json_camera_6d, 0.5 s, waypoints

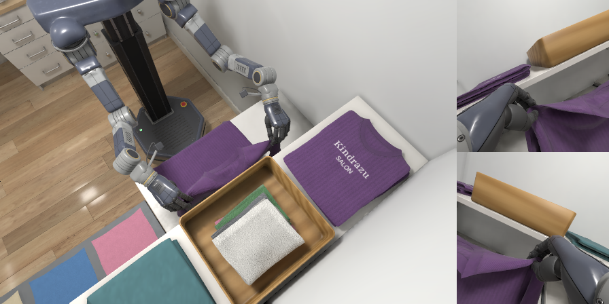R -143 162 964, 54 45 71, 56 45 -70, 0, tips 13 56 117, 23 58 126, 3 60 127, -13 51 122, -28 52 109. L 164 -44 1047, -3 82 58, -46 -52 72, 0, tips 17 -47 121, 21 -59 126, 4 -55 124, -12 -52 122, -28 -54 110. Base. Camera 1286, 0 -37 -93
{"right": {"position": [-0.143, 0.162, 0.964], "rotation": [0.632, -0.775, 0.010, 0.558, 0.446, -0.699], "gripper": 0.000, "thumb": [0.013, 0.056, 0.117], "index": [0.023, 0.058, 0.126], "middle": [0.003, 0.060, 0.127], "ring": [-0.013, 0.051, 0.122], "little": [-0.028, 0.052, 0.109]}, "left": {"position": [0.164, -0.044, 1.047], "rotation": [-0.890, 0.242, -0.387, -0.455, -0.523, 0.720], "gripper": 0.000, "thumb": [0.017, -0.047, 0.121], "index": [0.021, -0.059, 0.126], "middle": [0.004, -0.055, 0.124], "ring": [-0.012, -0.052, 0.122], "little": [-0.028, -0.054, 0.110]}, "base": [0.000, 0.000, 0.000]}

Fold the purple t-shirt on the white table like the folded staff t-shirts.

{"right": {"position": [-0.156, 0.167, 1.012], "rotation": [0.643, -0.766, 0.001, 0.578, 0.484, -0.657], "gripper": 0.000, "thumb": [0.020, 0.075, 0.104], "index": [0.019, 0.033, 0.115], "middle": [0.005, 0.047, 0.120], "ring": [-0.013, 0.050, 0.122], "little": [-0.028, 0.052, 0.109]}, "left": {"position": [0.150, -0.040, 1.094], "rotation": [-0.878, 0.258, -0.404, -0.476, -0.560, 0.678], "gripper": 0.000, "thumb": [0.018, -0.062, 0.114], "index": [0.020, -0.043, 0.119], "middle": [0.004, -0.051, 0.122], "ring": [-0.012, -0.053, 0.122], "little": [-0.028, -0.054, 0.110]}, "base": [0.000, 0.000, 0.000]}
